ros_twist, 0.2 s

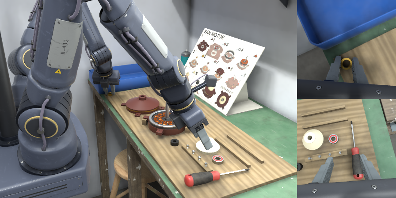R 437 -288 135, 47 -6 -88, -13 -99 0, 54. L 393 373 30, 25 39 -89, 84 -54 0, 22. Base. Camera 9 -875 568, 38 83 -41, 91 -42 0

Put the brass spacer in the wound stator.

right_twist: {linear: {x: 0.000, y: 0.000, z: 0.000}, angular: {x: 0.00, y: 0.00, z: 0.00}}
right_gripper: {position: 0.054}
left_twist: {linear: {x: 0.014, y: -0.057, z: 0.094}, angular: {x: 0.00, y: 0.00, z: -0.22}}
left_gripper: {position: 0.000}
cmd_vel: {linear: {x: 0.000, y: 0.000}, angular: {z: 0.00}}
